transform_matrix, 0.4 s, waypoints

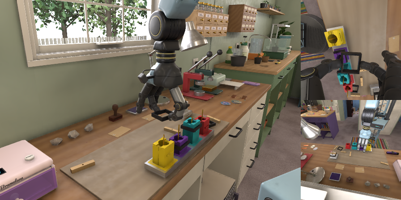R 602 145 145, 0 0 -100, 97 24 0, 48, tips 0 -37 160, 30 98 175, 0 34 161, -30 95 176. Camera 32 463 415, 86 -40 -32, -42 -91 1
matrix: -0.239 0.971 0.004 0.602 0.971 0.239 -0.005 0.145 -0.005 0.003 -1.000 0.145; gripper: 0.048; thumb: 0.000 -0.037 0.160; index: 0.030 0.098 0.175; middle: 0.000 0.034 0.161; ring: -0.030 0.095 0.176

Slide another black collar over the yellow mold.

matrix: -0.420 0.908 -0.003 0.538 0.908 0.420 -0.006 0.181 -0.005 -0.005 -1.000 0.139; gripper: 0.034; thumb: 0.000 -0.032 0.158; index: 0.030 0.095 0.176; middle: 0.000 0.027 0.158
